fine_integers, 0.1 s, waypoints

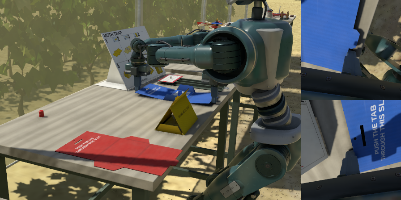R 581 -80 19, 0 -1 -100, -99 -13 0, 0. L 216 -133 18, -1 -1 -100, -99 -14 1, 0. Base. Camera -351 1338 503, 49 -81 -30, -85 -52 2
58147,-8042,1891,23589,-20603,160,0,21586,-13297,1805,23653,-20527,-2,0,0,0,0

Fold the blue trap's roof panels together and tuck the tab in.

57051,-8062,5935,23608,-20558,102,0,22719,-13042,5224,23680,-20529,38,23,-27,-24,3
